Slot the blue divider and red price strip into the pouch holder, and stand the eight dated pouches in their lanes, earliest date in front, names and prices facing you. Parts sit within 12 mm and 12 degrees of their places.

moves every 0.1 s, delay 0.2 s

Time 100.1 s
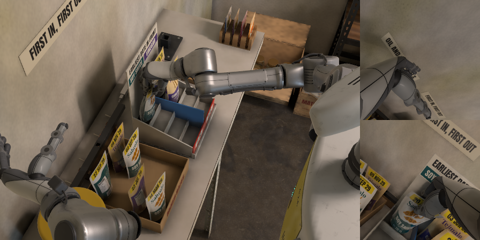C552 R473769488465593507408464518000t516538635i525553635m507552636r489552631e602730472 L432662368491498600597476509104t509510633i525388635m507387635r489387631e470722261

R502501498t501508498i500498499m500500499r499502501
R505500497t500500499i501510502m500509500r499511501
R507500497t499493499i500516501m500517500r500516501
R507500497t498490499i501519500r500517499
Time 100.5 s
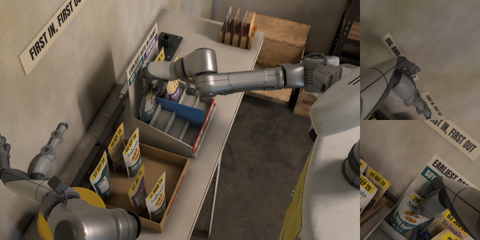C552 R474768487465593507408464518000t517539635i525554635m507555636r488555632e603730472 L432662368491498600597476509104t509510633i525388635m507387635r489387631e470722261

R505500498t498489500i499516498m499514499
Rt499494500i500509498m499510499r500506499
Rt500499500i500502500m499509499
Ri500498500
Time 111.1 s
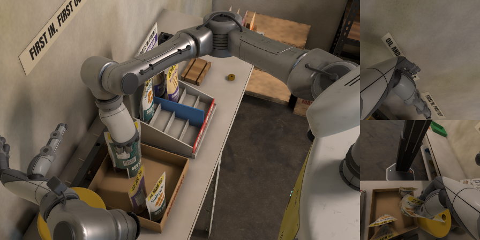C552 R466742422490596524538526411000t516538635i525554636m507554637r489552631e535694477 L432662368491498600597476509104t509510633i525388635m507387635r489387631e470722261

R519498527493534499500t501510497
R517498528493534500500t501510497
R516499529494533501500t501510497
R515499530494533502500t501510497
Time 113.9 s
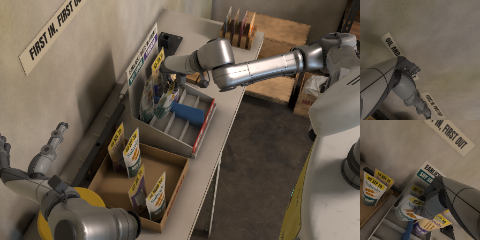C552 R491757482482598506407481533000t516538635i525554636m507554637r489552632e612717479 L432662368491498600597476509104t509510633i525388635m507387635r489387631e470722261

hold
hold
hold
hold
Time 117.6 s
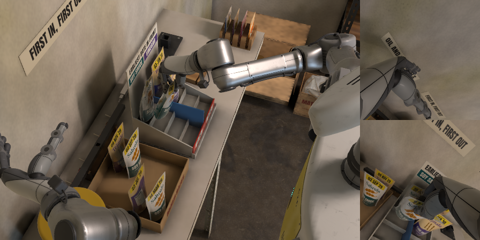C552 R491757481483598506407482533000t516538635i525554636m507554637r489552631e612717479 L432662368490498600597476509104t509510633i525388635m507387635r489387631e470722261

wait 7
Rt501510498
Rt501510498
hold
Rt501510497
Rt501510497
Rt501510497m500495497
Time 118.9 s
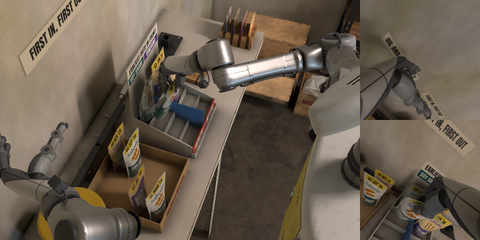C552 R491757481483598506407482533000t517539635i525554636m507554637r489552631e612717479 L432662368490498600597476509104t509510633i525388635m507387635r489387631e470722261

Rt501509497
Rt501509497
Rt501509498
Rt501509498
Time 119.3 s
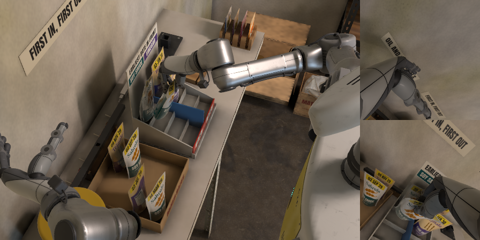C552 R491757481483598506407482533000t517539635i525554636m507554637r489552631e612717479 L432662368490498600597476509104t509510633i525388635m507387635r489387631e470722261

Rt501509498
hold
hold
hold
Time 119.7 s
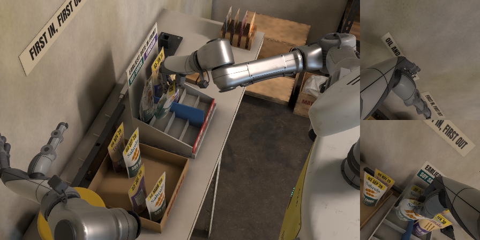C552 R491757481483598506407482533000t517539635i525554636m507554637r489552631e612717479 L432662368490498600597476509104t509510633i525388635m507387635r489387631e470722261

Rt501510497m499495498
Rt501510497
Rt501510497
Rt501509497
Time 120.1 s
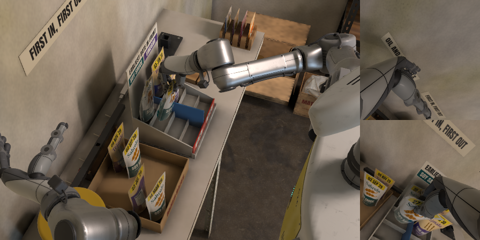C552 R491757481482598506407481533000t517539635i525554636m507554637r489552631e612717479 L432662368490498600597476509104t509510633i525388635m507387635r489387631e470722261

Rt501509497
hold
Rt501509498
Rt501509498
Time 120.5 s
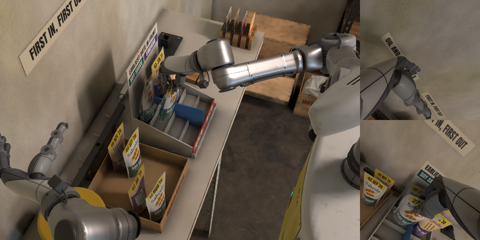C552 R491757481482598506407481533000t517539635i525554636m507554637r489552631e612717479 L432662368490498600597476509104t509510633i525388635m507387635r489387631e470722261

Rt501509498
Rt501509497
Rt501509497
Rt501509497i499494498
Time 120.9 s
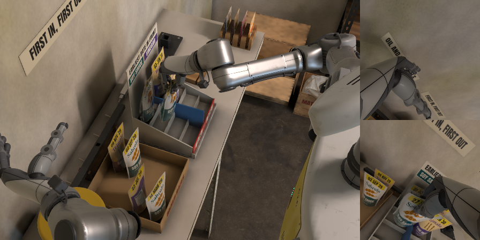C552 R491757481482598506407481533000t517539635i525554636m507553637r489552631e612717479 L432662368490498600597476509104t509510633i525388635m507387635r489387631e470722261

hold
hold
hold
hold
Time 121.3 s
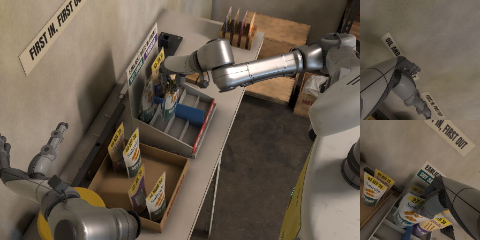C552 R491757481482598506407481533000t517539635i526553635m507553637r489552631e612717479 L432662368490498600597476509104t509510633i525388635m507387635r489387631e470722261

hold
hold
Rt501510498
Rt501510498
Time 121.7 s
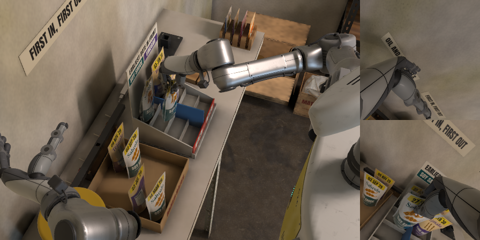C552 R491757481482598506407481533000t517539635i526553635m507553637r489552631e612717479 L432662368490498600597476509104t509510633i525388635m507387635r489387631e470722261

Rt501510497
Rt501510497
R503500499500499500500t501510497
R504501499500498500500t501510497
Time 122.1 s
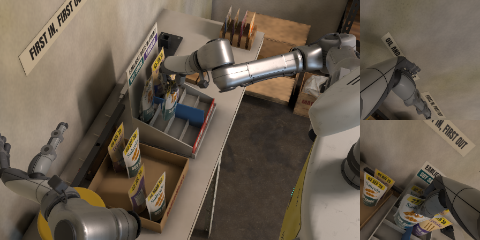C552 R491757481482598506407481533000t517539635i526553635m507553637r489552631e612717479 L432662368490498600597476509104t509510633i525388635m507387635r489387631e470722261

R505502499500498500500t501510497
R505505499500498500500t501510497
R503511499t501510497
R501516499t501510497
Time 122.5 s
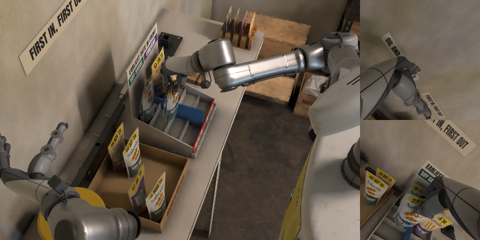C552 R492759481482598505407482531000t517539635i526553635m507553637r489552631e614716479 L432662368491498600597476509104t509510633i525388635m507387635r489387631e470722261

R500518498t501510497
R497515499t501510497
R490509501t501510497
R486504503
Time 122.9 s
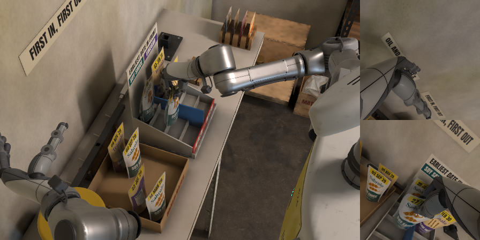C552 R492767481483598505406482530000t517539635i526553635m507553637r489552631e613721476 L432662368490498600597476509104t509510633i525388635m507387635r489387631e470722261

R487502502
R489500502
R489499502
R492503501
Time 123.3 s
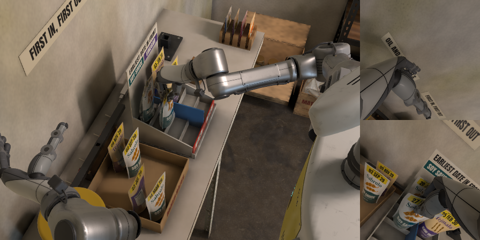C552 R486769483483598505406482530000t517539635i526553636m507553637r489552631e607723476 L432662368490498600597476509104t509510633i525388635m507387635r489387631e470722261

R497508500
R501511498
R504512498
R505511499
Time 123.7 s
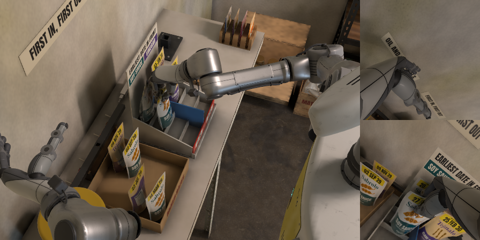C552 R483771484482598505406482530000t517540635i526554636m507553637r489552631e605725475 L432662368490498600597476509104t509510633i525388635m507387635r489387631e470722261

Rt501510498
Rt501509498
hold
Rt501509497
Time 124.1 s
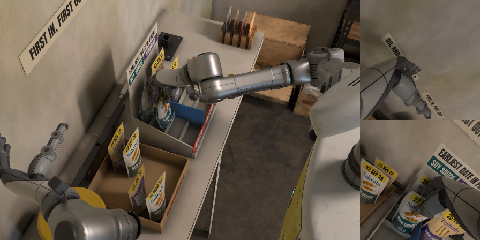C552 R484774484482598505406481530000t517540635i526554636m507553637r489552631e605726474 L432662368490498600597476509104t509510633i525388635m507387635r489387631e470722261

R502502499
hold
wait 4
R501496499
R501491499t501509498
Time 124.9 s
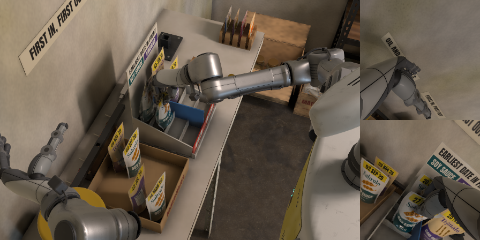C552 R484775484482598505406481530000t517540635i526554636m507553637r489552631e606727474 L432662368491498600597476509104t509510633i525388635m507387635r489387631e470722261

R501487499
R502485499
R502485499
R501486498t501510497
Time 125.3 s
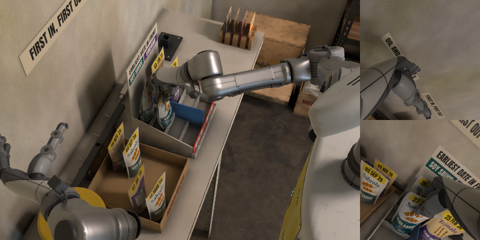C552 R484771484482598505406482530000t517540635i526554636m507554637r489552631e606724476 L432662368490498600597476509104t509510633i525388635m507387635r489387631e470722261

R500490498t501510497
Rt501510497
Rt501510497
Rt501510497
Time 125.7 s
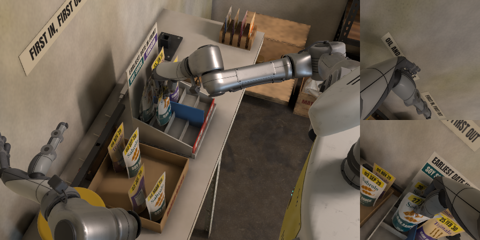C552 R484767484482598505406482530000t517540635i526554636m507553637r489552631e606722477 L432662368490498600597476509104t509510633i525388635m507387635r489387631e470722261

Rt501510497
Rt501510497
Rt501510497
Rt501510497
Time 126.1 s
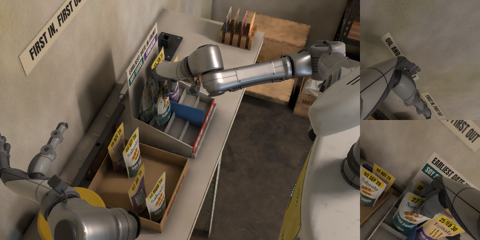C552 R484767484482598505406482530000t517539635i526554636m507553637r489552631e606722477 L432662368490498600597476509104t509510633i525388635m507387635r489387631e470722261

Rt501510497
Rt501510497
Rt501510497
hold
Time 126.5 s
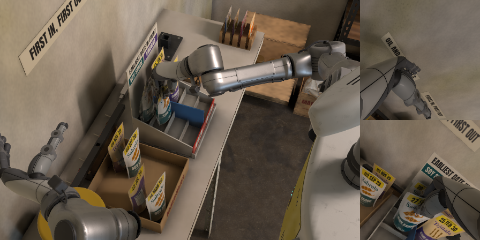C552 R484767484482598505406482530000t517539635i526553635m507553637r489552631e606722477 L432662368490498600597476509104t509510633i525388635m507387635r489387631e470722261

hold
hold
hold
hold
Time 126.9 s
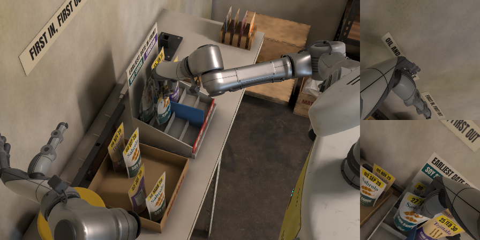C552 R484767484482598505406482530000t517539635i526553635m507553637r489552631e606722477 L432662368490498600597476509104t509510633i525388635m507387635r489387631e470722261

hold
hold
hold
Rt501510497
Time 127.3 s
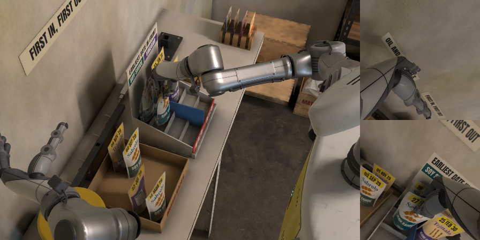C552 R484767484482598505406482530000t517539635i526553635m507553637r489552631e606722477 L432662368490498600597476509104t509510633i525388635m507387635r489387631e470722261

Rt501510497
Rt501510497
Rt501511497
Rt501511497
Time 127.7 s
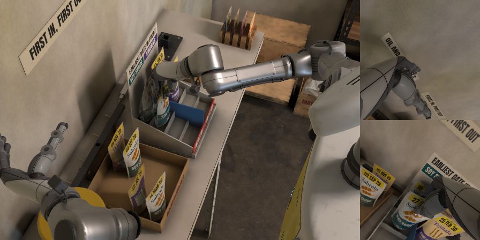C552 R484767484482598505406482530000t516538635i526553635m507553636r489552631e606722477 L432662368490498600597476509104t509510633i525388635m507387635r489387631e470722261

Rt501511497
Rt501511497i498495498
Rt501511497
Rt501511497
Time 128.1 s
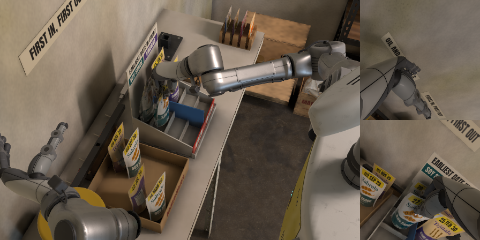C552 R484767484482598505406482530000t516538635i526552635m507552636r489552631e606722477 L432662368490498600597476509104t509510633i525388635m507387635r489387631e470722261

Rt501511497
Rt501511497
Rt501511497
Rt501511497
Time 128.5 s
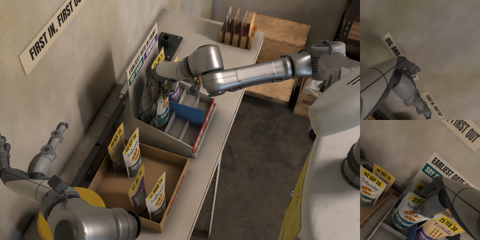C552 R484767484482598505406482530000t516539635i526553635m507553636r489552631e606722477 L432662368490498600597476509104t509510633i525388635m507387635r489387631e470722261

R499498498501499500500t501511497
R497498497501498500500t501511497
R496498497500498500500t501511497
R496499497500498500500t501511497
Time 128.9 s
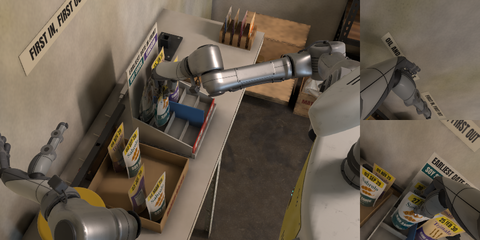C552 R484767484482598506406481529000t516538635i525553635m507552636r489552631e605722477 L432662368490498600597476509104t509510633i525388635m507387635r489387631e470722261

R496505498t501511497
R498511499t501511497
R503512500
R507510500
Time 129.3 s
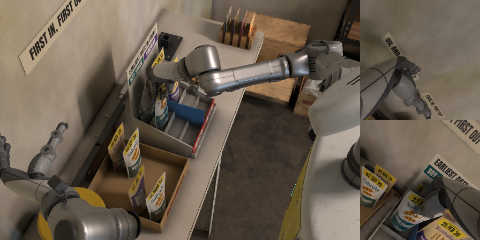C552 R482769483482598505405482527000t516538635i525552635m507552636r489552631e603724477 L432662368490498600597476509104t509510633i525388635m507387635r489387631e470722261

R505504500
hold
hold
hold
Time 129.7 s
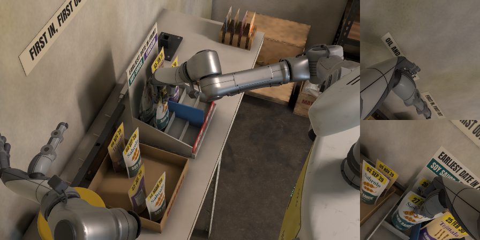C552 R483772484482598505406481527000t516538636i525552635m507552636r489552631e605725476 L432662368491498600597476509104t509510633i525388635m507387635r489387631e470722261

hold
hold
hold
hold
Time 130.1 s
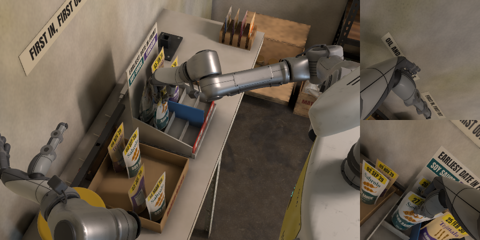C552 R483773484482598505406482527000t516538636i525552635m507552636r489551631e605725476 L432662368490498600597476509104t509510633i525388635m507387635r489387631e470722261

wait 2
R501499499
Rt501510497i499497499m500499499r500501500
R502499498t500503498i500505501m500507500r500509501
R503498498t499495499i501515501m500512501r500514501
R503497498t499491499i500518501m500515500r500516500
R503497498t499491499i499518500m499514499r500510499
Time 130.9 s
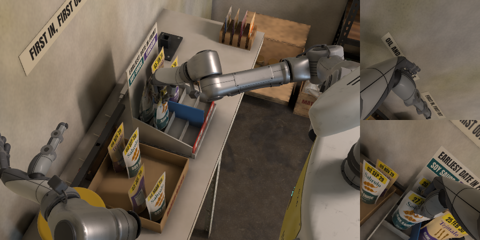C552 R484772483482598505405482527005t516537635i526558636m507558636r489559632e605725476 L432662368491498600597476509104t509510633i525388635m507387635r489387631e470722261

Ri499509499m500510499r500509499
Rt500498500i499502499m500505500r500505500
hold
Ri500499500
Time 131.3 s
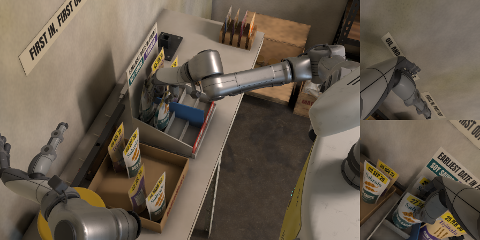C552 R484772483482598505406482527028t515528634i525573635m507572635r489572631e606724476 L432662368491498600597476509104t509510633i525388635m507387635r489387631e470722261

Rt500501500
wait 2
R501489499t500499500i500501500m500501500r500502500
R501477499t499495500i500505500m500505500r500505500
R500465498t499492500i500508500m500508500r500508500
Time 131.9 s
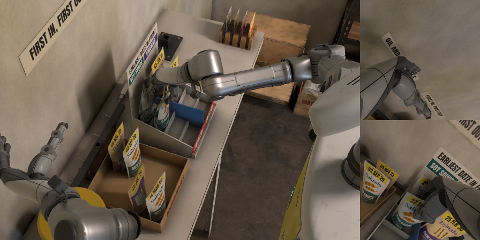C552 R484771483482598505406482527027t515529634i525572635m507572636r489573631e606724476 L432662368490498600597476509104t509510633i525388635m507387635r489387631e470722261

R500459497t499491500i500509500m500509500r500509500
R496463490500500501500r500506500
R491472481500501502500
R483484469501502503500
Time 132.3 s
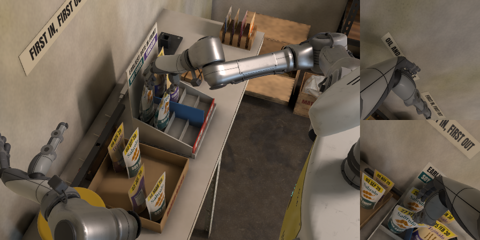C552 R483755482481598505406481527046t514520634i525582635m507582636r489583631e605716481 L432662368491498600597476509104t509510633i525388635m507387635r489387631e470722261

R477494457502502505500
R473502448502502506500
R471507446502502506500e463541471
R474512451502502506500e467536469
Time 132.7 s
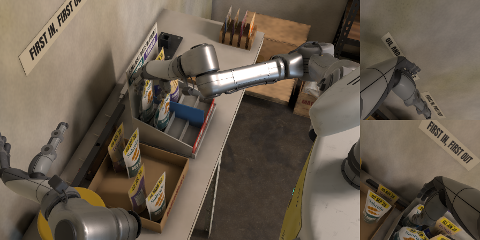C552 R474752465475597508408474530048t513519634i525583635m507583636r489583631e594729474 L432662368490498600597476509104t509510633i525388635m507387635r489387631e470722261

R479518459501502505500e476532468
R487526472501501503500e487525472
R494531484500501502500e497519478
R498529493
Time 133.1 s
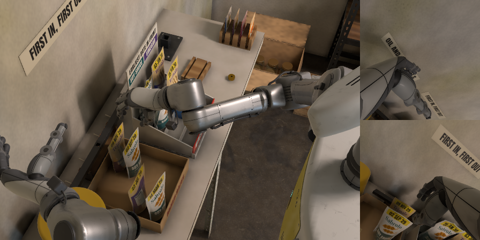C552 R464760448469595511411467532048t513519634i525583635m507583636r489583631e584742461 L432662368490498600597476509104t509510633i525388635m507387635r489387631e470722261

R500521498
R501511500
hold
hold
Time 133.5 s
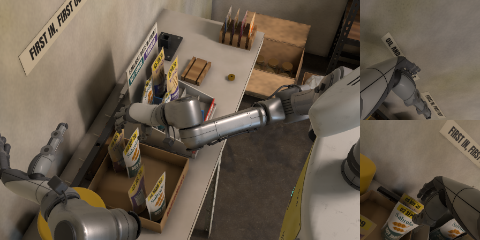C552 R463769446468594511411467532048t513519634i525583635m507583636r489583631e585747456 L432662368490498600597476509104t509510633i525388635m507387635r489387631e470722261

hold
hold
hold
R501499501
hold
